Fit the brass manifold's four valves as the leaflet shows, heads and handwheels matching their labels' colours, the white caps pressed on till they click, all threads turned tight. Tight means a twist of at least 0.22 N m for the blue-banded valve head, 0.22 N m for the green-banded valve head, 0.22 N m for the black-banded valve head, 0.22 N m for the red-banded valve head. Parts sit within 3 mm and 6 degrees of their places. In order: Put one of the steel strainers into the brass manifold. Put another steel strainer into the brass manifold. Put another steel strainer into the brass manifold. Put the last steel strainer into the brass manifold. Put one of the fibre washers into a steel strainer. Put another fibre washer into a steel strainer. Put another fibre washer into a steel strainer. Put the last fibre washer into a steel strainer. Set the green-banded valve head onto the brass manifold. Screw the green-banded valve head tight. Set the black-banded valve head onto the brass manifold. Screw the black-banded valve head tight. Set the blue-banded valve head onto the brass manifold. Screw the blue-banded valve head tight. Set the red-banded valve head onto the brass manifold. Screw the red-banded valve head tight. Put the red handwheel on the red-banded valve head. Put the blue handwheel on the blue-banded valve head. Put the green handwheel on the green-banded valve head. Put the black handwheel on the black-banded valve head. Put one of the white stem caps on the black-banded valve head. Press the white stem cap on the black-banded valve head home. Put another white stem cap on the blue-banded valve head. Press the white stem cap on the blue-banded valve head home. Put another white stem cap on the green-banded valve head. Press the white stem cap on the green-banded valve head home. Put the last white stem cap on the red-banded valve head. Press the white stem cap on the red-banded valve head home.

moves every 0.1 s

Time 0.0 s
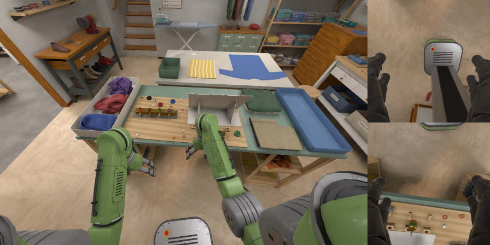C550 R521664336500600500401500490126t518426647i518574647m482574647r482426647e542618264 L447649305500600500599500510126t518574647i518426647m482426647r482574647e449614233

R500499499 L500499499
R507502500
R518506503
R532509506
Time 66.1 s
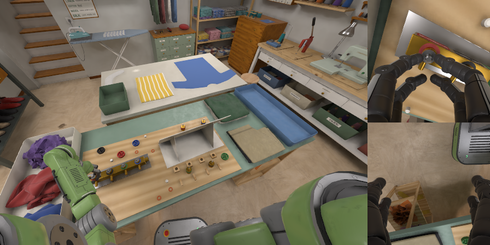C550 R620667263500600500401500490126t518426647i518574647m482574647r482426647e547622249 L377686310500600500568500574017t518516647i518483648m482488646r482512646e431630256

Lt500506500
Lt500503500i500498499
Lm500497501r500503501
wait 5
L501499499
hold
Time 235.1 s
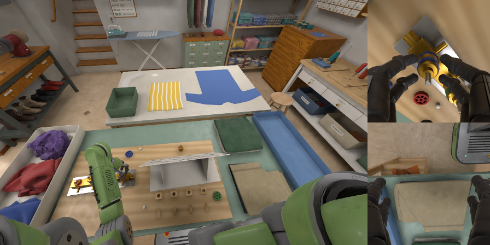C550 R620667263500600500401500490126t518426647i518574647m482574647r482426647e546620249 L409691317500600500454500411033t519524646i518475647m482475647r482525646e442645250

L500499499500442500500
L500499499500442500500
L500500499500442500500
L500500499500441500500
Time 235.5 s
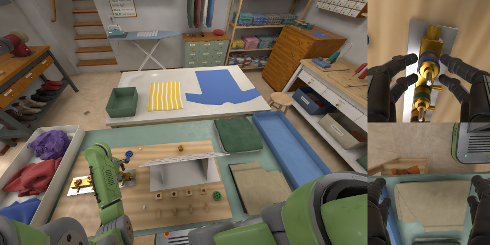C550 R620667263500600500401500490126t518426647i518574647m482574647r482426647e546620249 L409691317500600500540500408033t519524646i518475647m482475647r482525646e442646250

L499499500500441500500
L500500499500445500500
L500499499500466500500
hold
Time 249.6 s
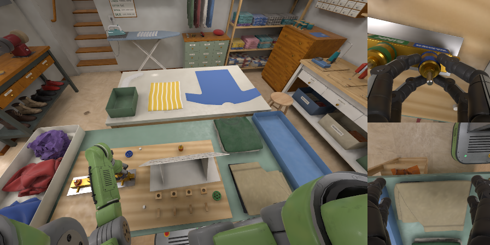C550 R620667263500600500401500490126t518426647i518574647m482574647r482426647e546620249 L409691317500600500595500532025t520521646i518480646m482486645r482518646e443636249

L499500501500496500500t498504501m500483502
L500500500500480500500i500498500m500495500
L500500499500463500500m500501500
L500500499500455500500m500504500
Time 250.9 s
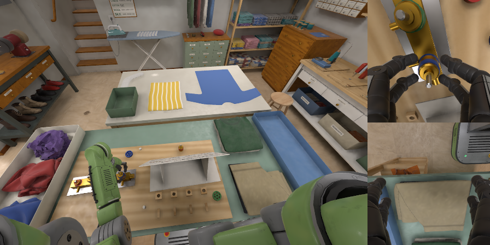C550 R620666263500600500401500490126t518426647i518574647m482574647r482426647e546620249 L409691317500600500518500598033t518524647i518476646m482476647r482524646e443639249

Lm500505500r500496500
Lt500494500i500505500m500505500r500496500
L500500499500501500500t500494500i500505500m500505500r500496500
Lt500494500m500505500r500496500
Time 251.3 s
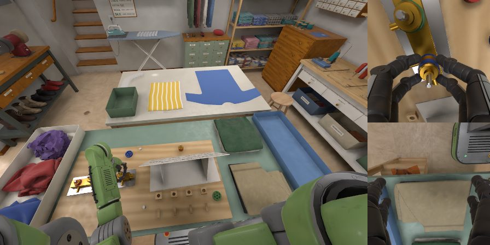C550 R620666263500600500401500490126t518426647i518574647m482574647r482426647e547620249 L409691317500600500519500598019t518517647i518482646m482482647r482520646e443639249

Lt500494500i500505500m500501500r500496500
Lt500494499i500505500r500501500
L500499499500501500500t500493499
Lt500493499i500505500
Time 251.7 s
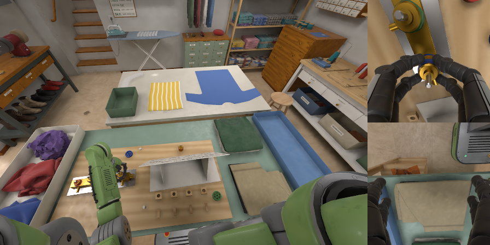C550 R620667263500600500401500490126t518426647i518574647m482574647r482426647e547620248 L409691317500600500520500598010t518512647i518486647m482482647r482520647e443639249

L500500499500502500500i500501500
L500500499500509500500m500502499r500499500
L500500499500517500500t500494497i500507497m500509497r500493498
L501499498500521500500t500491495i500513494m500515494r500486495
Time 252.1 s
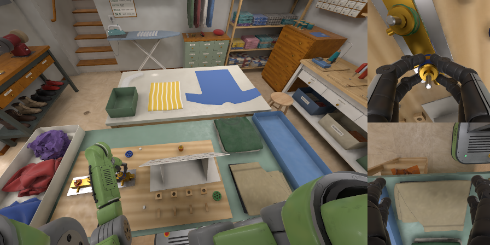C550 R620666263500600500401500490126t518426647i518574647m482574647r482426647e547620249 L409691317500600500533500594005t519508647i518488647m482482647r482519647e443639249

L501499499500520500500t500489494i500517492m500518493r500483493
L500499499500513500500t499491495i500513494m500514494r500486495
L500498499t499491496i500513494m500515494r500485495
Lt498492496
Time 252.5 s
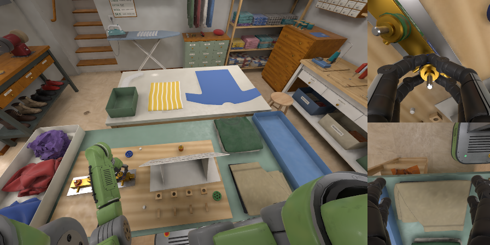C550 R620666263500600500401500490126t518426647i518574647m482574647r482426647e547620248 L409692317500600499551501586000t520505645i518491645m482486645r482518646e443638249

L500498500501500500500
hold
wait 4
L500497500
hold
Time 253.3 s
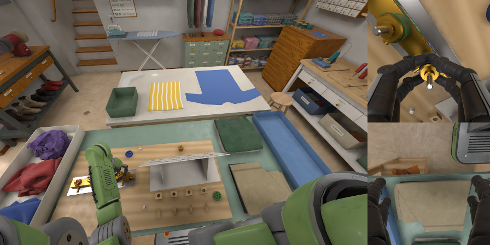C550 R620666263500600500401500490126t518426647i518574647m482574647r482426647e547620249 L409692317500600500550500587000t520505645i518491645m482486646r482517646e443638249

hold
L500497500500510500500
L500497500500520500500
L500497500500524500500
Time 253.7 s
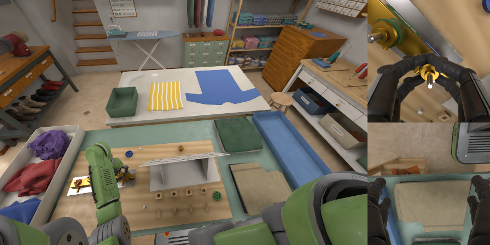C550 R620666263500600500401500490126t518426647i518574647m482574647r482426647e547620249 L409692317501600499565500576000t521502644i518491645m482488645r482517646e443638249

L500497501501523500500
L500497502501515500500
hold
hold
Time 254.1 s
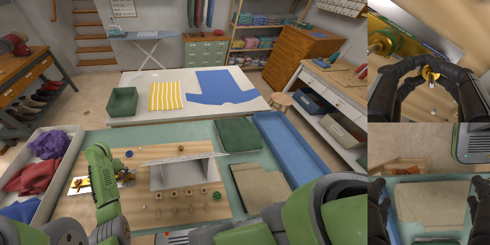C550 R620666263500600500401500490126t518426647i518574647m482574647r482426647e547620249 L409691317501600499576500564000t521498642i518491645m482488645r482518646e443637249

Lt499500500m500511495r500484494
Lt499506502i500506497m500506497r500489496
Lt499517504i500494500m500495500r500499499
L501498501t499519504i500486501m500488501r500505500
Lt499526505i500484501m500488501r500506500
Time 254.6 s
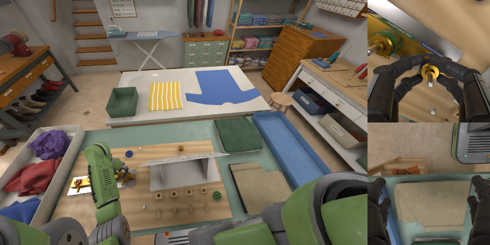C550 R620666263500600500401500490126t518426647i518574647m482574647r482426647e547620249 L409691318501600500577500564014t520512645i518483646m482481646r482522646e443637250

Lt498523503i500489501m500490501
Lt498511501m500496501
Lt499501500m500499500
Lt500497500m500501500r500499500
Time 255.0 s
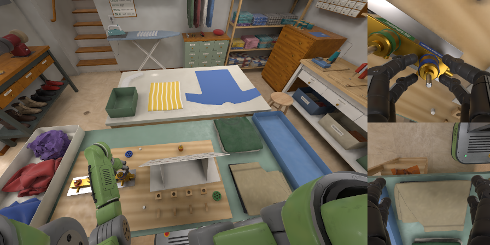C550 R620667263500600500401500490126t518426647i518574647m482574647r482426647e546620248 L409691317501600500577500564035t518526646i518475646m482475647r482525647e443637249

Lr500499500
hold
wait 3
L500500499
L500501499
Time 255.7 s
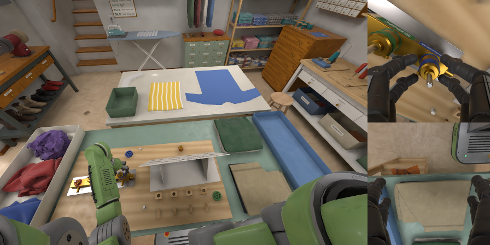C550 R620667263500600500401500490126t518426647i518574647m482574647r482426647e546620249 L409691317501600500577500564034t519525646i518475646m482475647r482524647e443637249

hold
hold
hold
L499487500
L498475503500499500500
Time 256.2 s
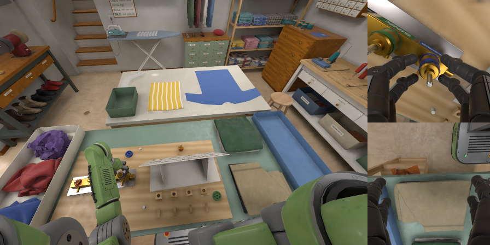C550 R620666263500600500401500490126t518426647i518574647m482574647r482426647e547620249 L409689317501600500577500564034t519525646i518475646m482475647r482524647e443637249

L493469514500494500500
L489470526500489500500
L489479540500486500500
L493490550500484500500
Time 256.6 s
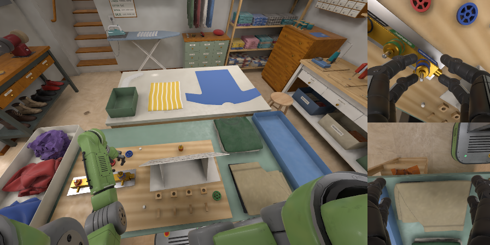C550 R620667263500600500401500490126t518426647i518574647m482574647r482426647e546620249 L405678329501600500567500574034t519525646i518475646m482475647r482524647e437632261

L502496554500484500500
L510498553500484500500
L517499552501484501500
R501500498 L522499550501484501500
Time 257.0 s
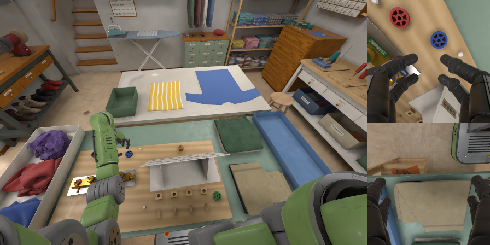C550 R620666263500600500401500490126t518426647i518574647m482574647r482426647e547620248 L408677351500600498547501588034t519525646i518475646m482475647r482524647e434626280

L527499547502484500500
L532499544502484500500
L538499538501484500500
L544499533501484500500
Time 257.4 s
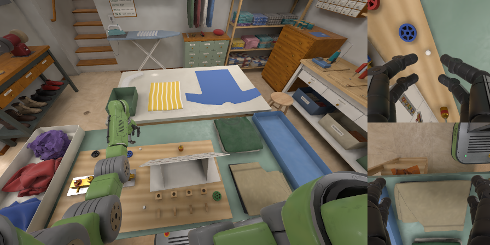C550 R620666262500600500401500490126t518426647i518574647m482574647r482426647e547620248 L421677371500600498524502597034t519525646i518475646m482475647r482524647e436619296

L549500526502484500500
L552500519502485500500
L554500512501484500500
L554499506501484500500
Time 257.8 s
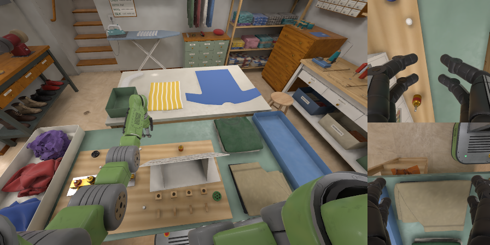C550 R620667262500600500401500490126t518426647i518574647m482574647r482426647e546620248 L443677380500600499500501600034t519525646i518475646m482475647r482524647e446614304

L555499500501484500500
L555499496501484500500
L554499493501485499500
L554500490500485499500
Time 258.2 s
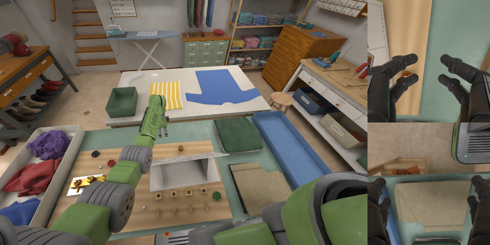C550 R620667262500600500401500490126t518426647i518574647m482574647r482426647e546620248 L467677380500600500477500597034t519525646i518475646m482475647r482524647e457614303

L552501484500484499500
L549503480500484499500
L540513477500485500500
L529522477500487500500
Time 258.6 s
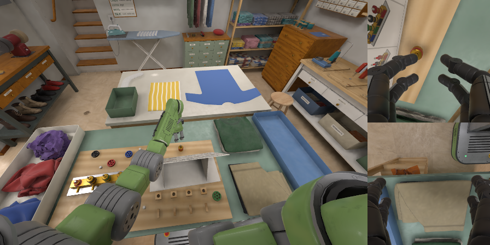C550 R620667262500600500401500490126t518426647i518574647m482574647r482426647e546620248 L488679372500600500455500589034t519525646i518475646m482475647r482524647e466618298

L516527482500491499500
L506524491500495499500
L501515496
hold
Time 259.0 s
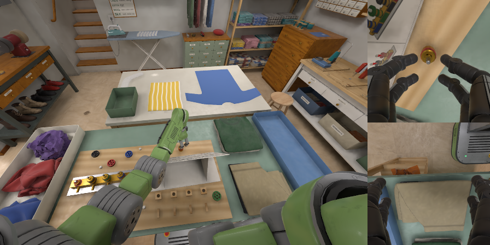C550 R620667263500600500401500490126t518426647i518574647m482574647r482426647e546620248 L493689368500600499446500584034t519525646i518475646m482475647r482524647e468622295

hold
hold
hold
hold
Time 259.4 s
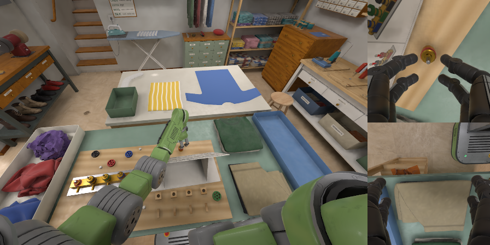C550 R620667262500600500401500490126t518426647i518574647m482574647r482426647e546620248 L493689368500600500447500585034t519525646i518475646m482475647r482524647e468622295

hold
L498499499
hold
hold
hold
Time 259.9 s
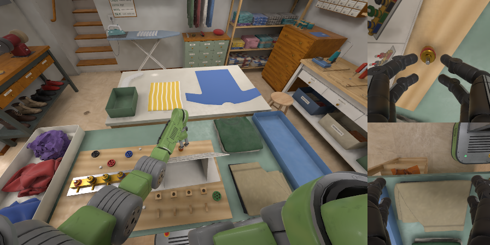C550 R620667262500600500401500490126t518426647i518574647m482574647r482426647e546620248 L493689368500600500447500585034t519525646i518475646m482475647r482524647e468622295

L499507498
L499515497
L500520498
L500521499
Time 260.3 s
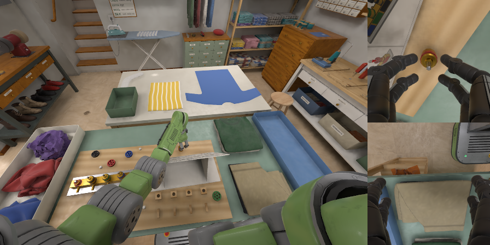C550 R620667263500600500401500490126t518426647i518574647m482574647r482426647e546620248 L493695367500600499447501585034t519525646i518475646m482475647r482524647e468622296

L499519499
L499516499
L499513498
L499510498
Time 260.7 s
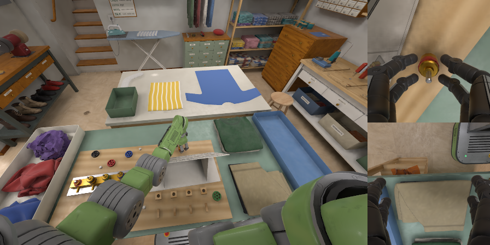C550 R620667262500600500401500490126t518426647i518574647m482574647r482426647e546620248 L493703367500600499447501585034t519525646i518475646m482475647r482524647e469621297

hold
L499501499
hold
hold
Lt500498500i500502500m500503500r500497500
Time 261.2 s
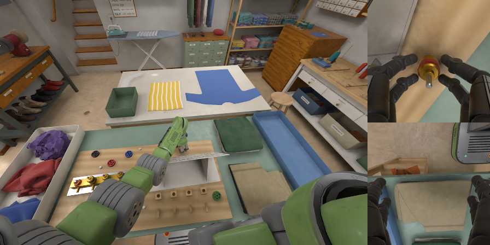C550 R620667262500600500401500490126t518426647i518574647m482574647r482426647e546620248 L493705367500600500447500585034t519525646i518475646m482475647r482524647e469621297

Lt500496500i500504500m500505500r500495500
Lt500496500m500505500r500495500
Lt500496500i500504500m500505500r500495500
Lt500496500i500504500m500505500r500495500
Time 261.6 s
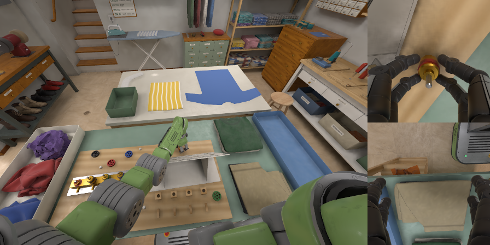C550 R620667262500600500401500490126t518426647i518574647m482574647r482426647e546620248 L493704367500600500447500585024t519520646i518480646m482481647r482518647e469621297

Lt500496500i500504500m500505500r500495500
Lt500496500i500504500m500505500r500495500
Lt500496500i500504500m500501500r500500499
Lt500501500i500504500
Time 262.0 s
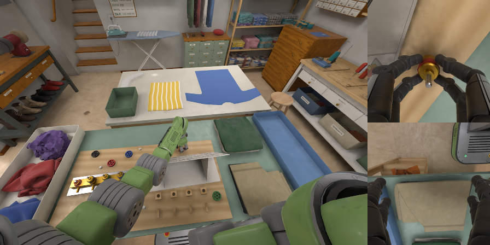C550 R620667262500600500401500490126t518426647i518574647m482574647r482426647e546620248 L493704367500600500447500585017t519516647i518483646m482483647r482516647e469621297

Lt500499500i500501500m500504499r500496499
Lt500495498i500506498m500510497r500490498
Lt500492497i500509496m500513495r500487496
Lt500492497
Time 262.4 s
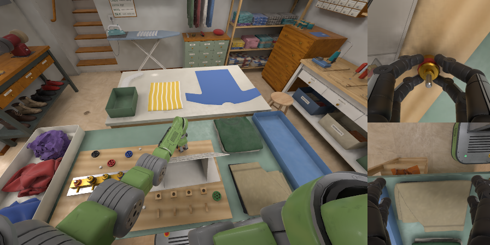C550 R620667262500600500401500490126t518426647i518574647m482574647r482426647e546620248 L493705367500600500447500585014t519515646i518485646m482486646r482514646e469621297

hold
Li500509497
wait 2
L498491500
L496484502500499500500
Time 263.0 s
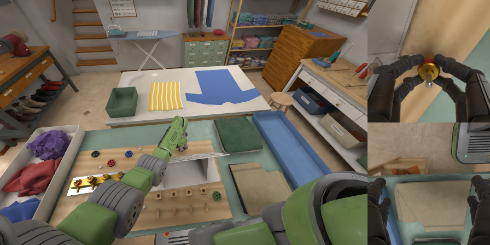C550 R620667262500600500401500490126t518426647i518574647m482574647r482426647e546620248 L493702368500600500446500584014t519515646i518485646m482486646r482513646e468621297

L486481507500493500500t499493497i500510496m500511496r500489496
L475481513500487500500i500509496m500510496r500490496
L467483516500484500500t499492497i500510496m500512496r500489496
L463486515500482500500t499491497i500512496m500513495r500487496
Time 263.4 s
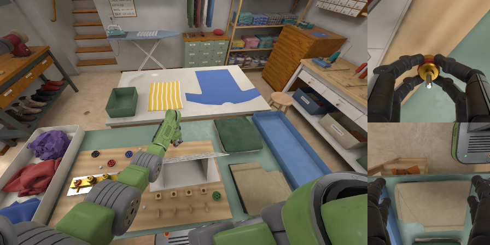C550 R620667263500600500401500490126t518426647i518574647m482574647r482426647e546620248 L482695374500600500431500572013t519515646i518485646m482486646r482513646e464620299

L459488513500481500500i500512495m500514494r500487494
L458490510500481500500
L457490507500481500500r500487495
L457491503500481500500i500513495r500488495
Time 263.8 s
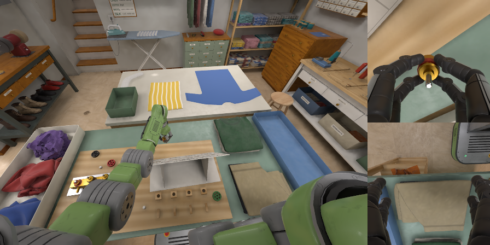C550 R620667262500600500401500490126t518426647i518574647m482574647r482426647e546620248 L464691378501600500413501549013t519515646i518486646m482487646r482512646e456618302

L457492500500481500500
L456493497500481500500
L456493494500481501500
L457494491500481501500
